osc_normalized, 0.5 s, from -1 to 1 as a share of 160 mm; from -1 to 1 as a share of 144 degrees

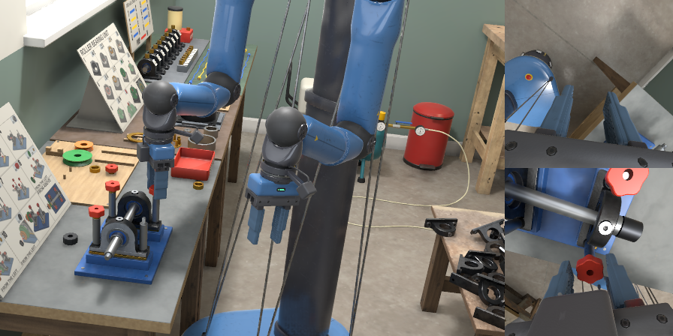R 415 -78 132, 0 0 -100, -35 -94 0, 44. L 419 277 179, 13 2 -99, 94 -32 12, 40. Base. Camera 1267 1032 832, -66 -63 -41, -72 69 9

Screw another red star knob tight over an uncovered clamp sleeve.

[-0.003, 0.000, 0.003, -0.002, -0.002, 0.432, 0.06, 0.000, 0.000, 0.000, 0.000, 0.000, 0.000, 0.14, 0.000, 0.000, 0.000]
